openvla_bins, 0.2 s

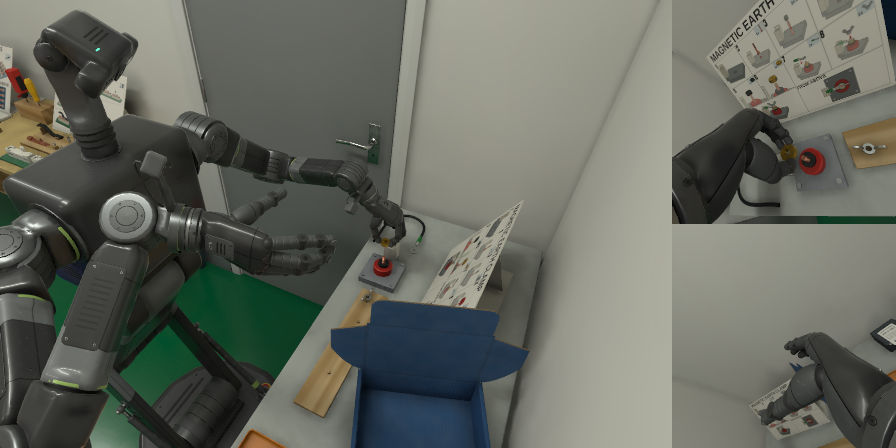R -48 -8 614, 77 -31 56, 61 61 -50, 96, tips 15 -12 123, 21 106 124, 4 106 125, -13 107 122, -28 104 102. L 139 46 1199, 1 75 66, -98 -13 16, 20, tips 15 -27 124, 24 -61 125, 6 -62 125, -10 -43 56, -22 -41 51. Base. Camera 962, 0 -75 -66

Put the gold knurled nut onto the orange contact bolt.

128 128 128 128 128 128 255 128 128 128 128 128 128 128 128 128 128 128 128 128 128 128 127 132 132 127 127 128 12 128 130 128 128 127 129 127 126 128 128 128 128 128 128 128 128 128 128
